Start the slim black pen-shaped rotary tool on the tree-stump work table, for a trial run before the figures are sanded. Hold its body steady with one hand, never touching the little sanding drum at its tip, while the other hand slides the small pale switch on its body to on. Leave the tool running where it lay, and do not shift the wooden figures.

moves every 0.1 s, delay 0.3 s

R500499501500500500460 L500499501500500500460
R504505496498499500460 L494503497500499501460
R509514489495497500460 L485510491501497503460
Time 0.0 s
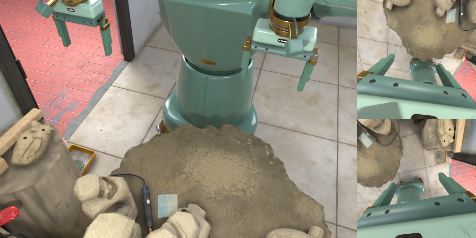C547 R440613416500600500406499534110e398574472 L549608379500600500406500533110e617572397

R515526480492494501464 L473519485502494505460
R520535473489492501500 L464526480503493507460
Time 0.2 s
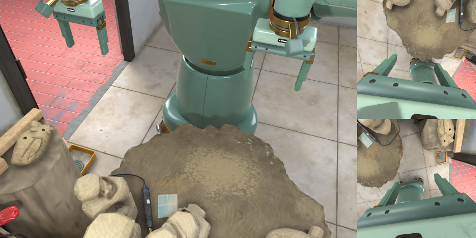C547 R440613416499600500406499533074e398574472 L549608379500600500405500533083e617572397

R524540469488491501500 L458529477503492508470
R525541468487491501500 L456531476503491508500
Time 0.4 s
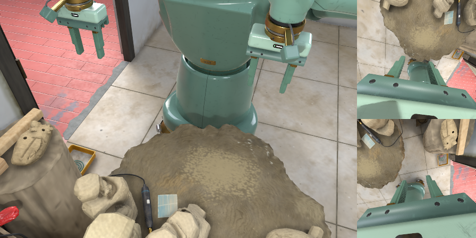C547 R442617413499600496405501531036e398576470 L545611376498600501405497530043e615573396

R525541468486491500500 L456532477503491509500
R525540467486491500500 L457533478502491509500
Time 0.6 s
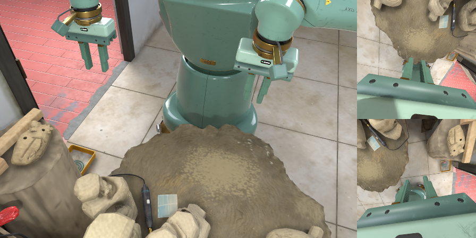C547 R448627405499599486403502523034e399585464 L535618370491600503403491523000e607579390

R524541467486491501500 L457533479502491509500
R523540467486491501500 L457534479502491509500
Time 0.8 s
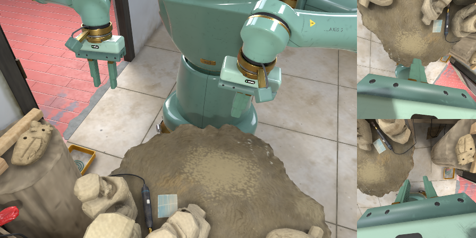C547 R453636399499597477401503516034e401592459 L526625365486599505402485516000e600584387

R522541467485490500500 L458536480503491509500
R522541466485490500500 L459537482503491509500
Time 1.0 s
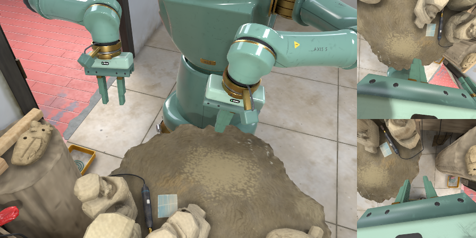C547 R458644392501595469401504510034e403600455 L517632361480598506403479510000e594589385

R521541466486491501500 L459539484502491509500
R520540465486491501500 L461541487502490509500
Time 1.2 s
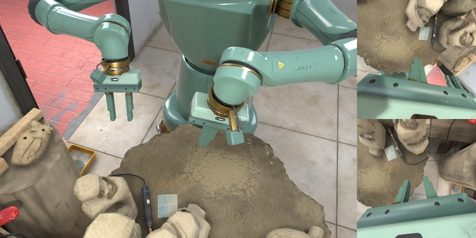C547 R462650387502593462400504504034e405604454 L511637357476597507403475505000e591592384

R517538467487492501500 L465539490502491508500
R513533471488493501500 L471535493502492507500
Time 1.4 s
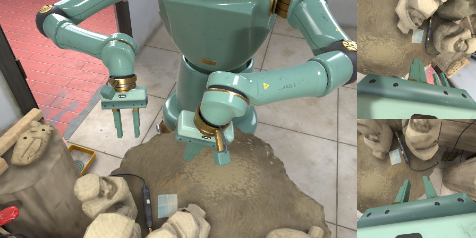C547 R466659380505589454400504497034e407613452 L502645353470595508405470498000e584598383

R509525477490494501500 L478529497501494506500
R506518483492495500500 L485522500500495505500
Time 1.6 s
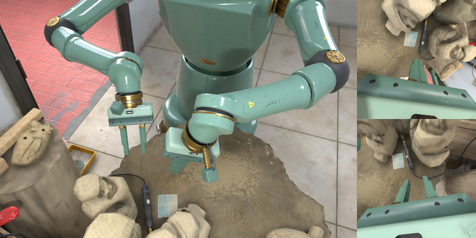C547 R471668372508584447401503490034e411621450 L494654351464593507407464491000e578604383

R503511490495497500500 L491513500500497503500
R501505496 L496505500
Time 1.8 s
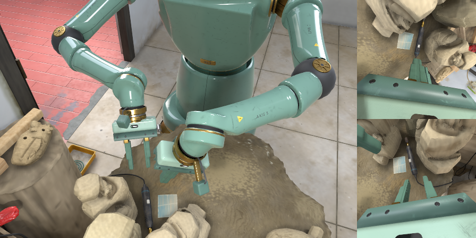C547 R473674367510580441401501485034e415627449 L489661349460591507409461486000e573609384

hold
hold
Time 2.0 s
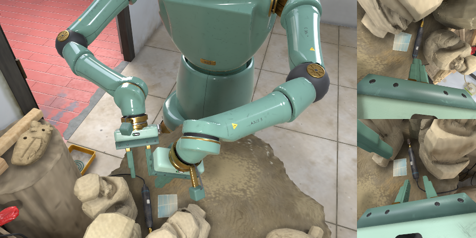C547 R474678363512577437402500481034e418631449 L486666349457590506411458483000e571613385

hold
hold
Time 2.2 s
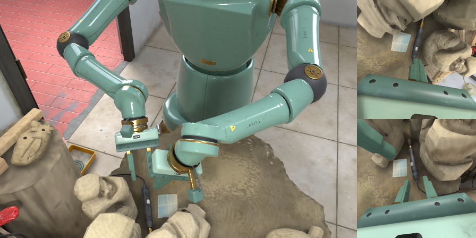C547 R474679363512577437402500481034e418631449 L486666349456590506411458483000e571614385

hold
R500498501 L501498501
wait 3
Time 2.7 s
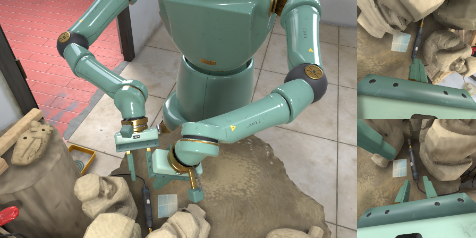C547 R474679363512577437402500481034e418631450 L486666349456590506411458483000e571614385

R501502499 L498502501
R502505498 L496506503
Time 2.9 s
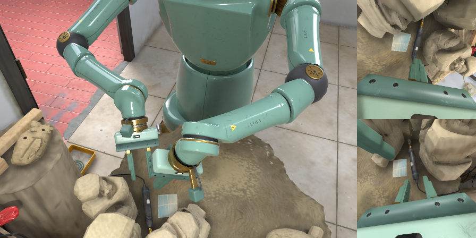C547 R474678363512577437402500481034e418631450 L486666349456590506411458483000e571614385

R502508496 L494512504
R502510495 L493514504
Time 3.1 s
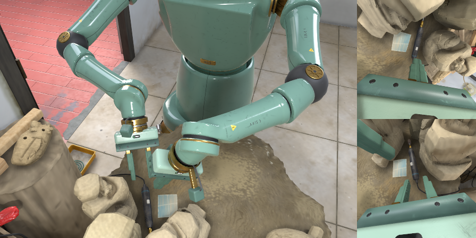C547 R474678363512577437402500481034e418631450 L486666349456590506411458483000e571614385

R502510494 L492515505
R502510494 L493515504
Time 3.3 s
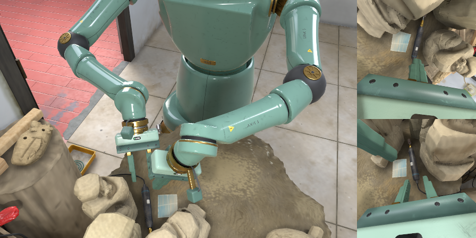C547 R475680362512577437402500481034e419632449 L484669350456590506411458483000e570615385

R502508494 L494514503
R502507495 L494512503500499500500
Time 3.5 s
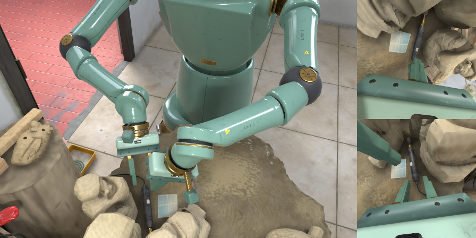C547 R475683361512577437402500481034e420633448 L483672351457590506411458483000e568617386

R502505496 L496508502
R500503497 L497505501
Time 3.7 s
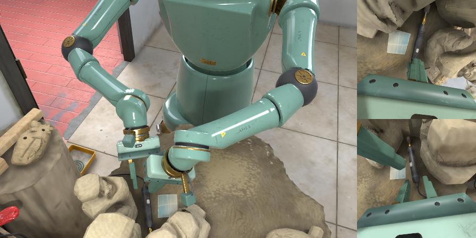C547 R475685359512577437402500481034e422634448 L481675351456590506411458483000e566619387

R500501499499499500500
hold
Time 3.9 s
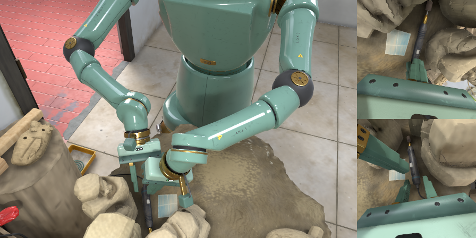C547 R476686358512577437402500481034e422634448 L480677352457590506411458482000e565619387

R500499501500500500500
R500499501500500500495
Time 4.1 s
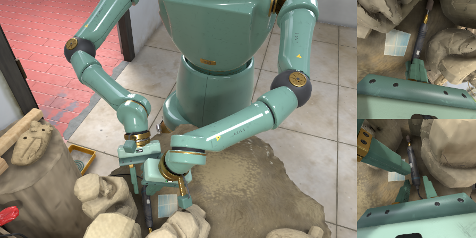C547 R476687358512577437402500481034e423635447 L480678352456590506411458482000e564620388

R500499500500500500500
R500499500500500500495 L500499501
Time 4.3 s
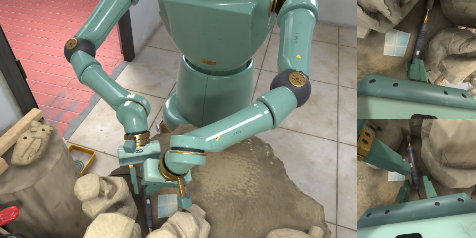C547 R476687358513576437402500480034e423635447 L480678352456590506411458482000e564620388

hold
R500499501500500500495
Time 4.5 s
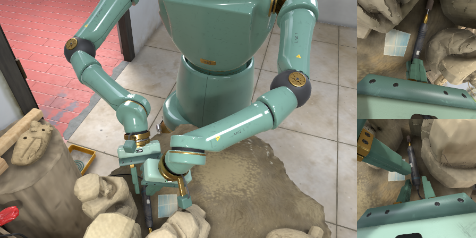C547 R476687358513576437402500480029e423635447 L480678352456590506411458482000e564620388

hold
hold
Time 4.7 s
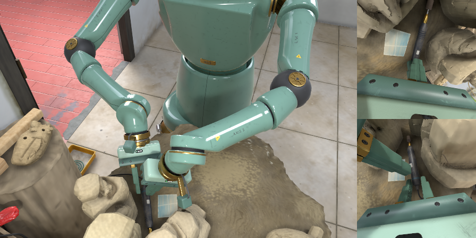C547 R476687358513576437402500480024e423635447 L480678352456590506411458482000e564620388

hold
R500499500500500500495 L499503500
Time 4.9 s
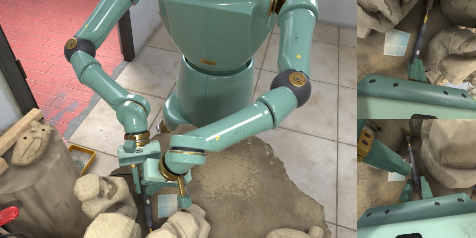C547 R476687358513576437402500480022e423635447 L480678352456590506411458482000e564620388

L497507500
L497508501
L498506500
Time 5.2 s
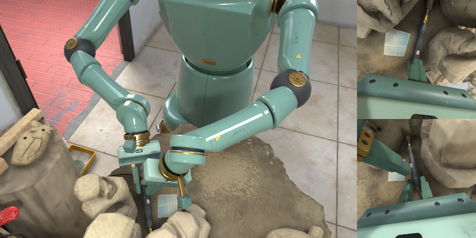C547 R476687358513576437402500480022e423635447 L480678352456590506411458482000e564620388

L498503499
L499502498
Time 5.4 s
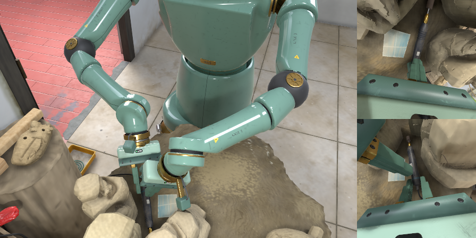C547 R476687358513576437402500480022e423635447 L479681352457590506411458482000e563621388

L500501497
L501500496
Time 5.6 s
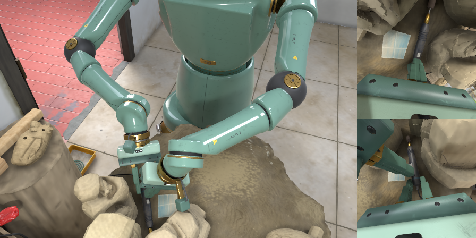C547 R476687358513577437402500480022e423635447 L479682352456590506411458482000e562622389

L501499495
L502499495
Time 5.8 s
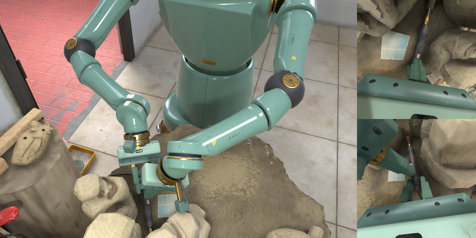C547 R476687358513577437402500480022e423635447 L479682351456590506411458482000e561622389

L501499496
L501498498
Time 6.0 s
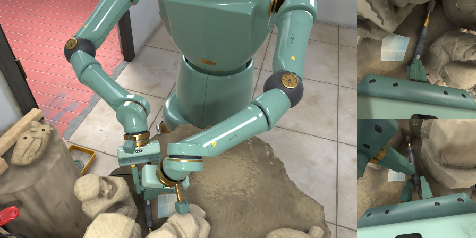C547 R476687358513577437402500480022e423635447 L479682350456590506411458482000e561622389

L501496500
L502493502
